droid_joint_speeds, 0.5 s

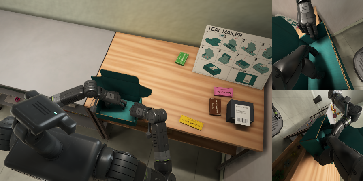R joints 3 30 -8 120 63 -77 -75, 373 -170 816, 42 6 -91, -4 100 5, 8, tips 14 37 123, 23 59 124, 6 59 125, -10 43 55, -22 41 52. L joints 38 21 -57 103 51 -69 -15, 381 -30 797, 1 0 -100, -26 97 0, 72, tips 14 -6 125, 23 -92 126, 6 -92 125, -9 -40 65, -21 -39 58. Torso joints 296. Base. Camera -88 -335 1969, 45 16 -88, 28 -96 -4

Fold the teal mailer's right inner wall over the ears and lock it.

[0.04, 0.05, 0.06, 0.04, 0.13, -0.06, 0.03, 1.00, 0.005, 0.055, -0.023, -0.005, -0.026, -0.010, -0.001, -0.020, -0.014, 0.000, 0.001, -0.012, 0.001, 0.002, -0.005, 0.08, -0.04, 0.02, 0.04, 0.02, -0.10, 0.07, 0.20, 0.000, 0.003, 0.000, 0.000, 0.000, 0.000, 0.000, 0.000, 0.000, -0.002, 0.000, 0.002, 0.000, 0.000, 0.002, 0.001, 0.000, 0.000, 0.002]
